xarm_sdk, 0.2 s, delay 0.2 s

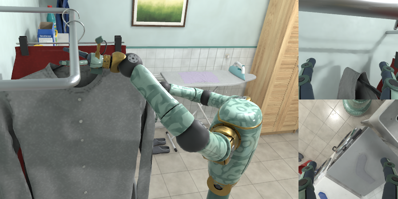R 415 -167 1315, 0 0 -100, 0 100 0, 83, tips 0 -50 96, 0 49 97. L 399 482 1838, 76 64 14, 65 -76 0, 83, tips 0 49 97, 0 -49 97. Camera -116 964 2100, 41 -77 -48, -86 -51 8
right.set_servo_cartesian([415.1, -167.2, 1315.3, -179.9, -0.1, 180.0])
right.set_gripper_position(850)
right.move_thumb(0.0, -49.5, 96.4)
right.move_index(0.0, 49.0, 96.9)
left.set_servo_cartesian([399.3, 481.9, 1837.7, -1.0, -81.9, -138.8])
left.set_gripper_position(850)
left.move_thumb(0.0, 48.7, 96.8)
left.move_index(0.0, -49.3, 96.7)

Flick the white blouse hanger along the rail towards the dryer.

right.set_servo_cartesian([415.2, -167.3, 1315.3, -180.0, 0.0, 180.0])
left.set_servo_cartesian([423.2, 457.5, 1837.5, -0.7, -81.8, -139.2])
left.move_thumb(0.0, 50.7, 95.8)
